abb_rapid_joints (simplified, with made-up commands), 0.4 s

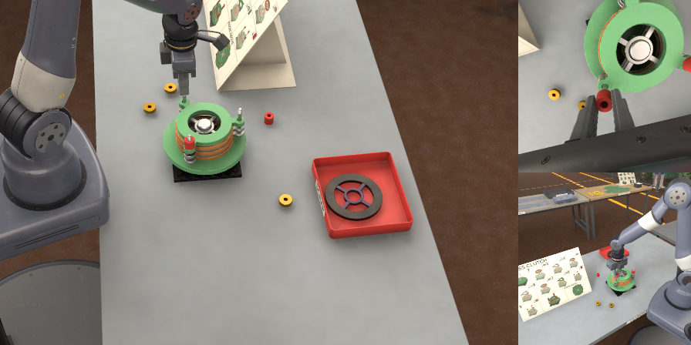R joints -17 26 108 0 46 35, 403 106 958, 1 0 -100, -30 -95 0, 21. Torso joints 541. Base. Camera -95 -1137 2277, 31 56 -77, 90 -44 5
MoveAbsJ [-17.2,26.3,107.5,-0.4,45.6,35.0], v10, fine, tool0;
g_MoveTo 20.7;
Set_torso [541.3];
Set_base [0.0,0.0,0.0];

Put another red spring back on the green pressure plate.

MoveAbsJ [-17.2,27.6,108.0,-0.3,43.8,35.0], v30, fine, tool0;
g_MoveTo 0.0;
Set_base [-0.2,0.1,0.0];
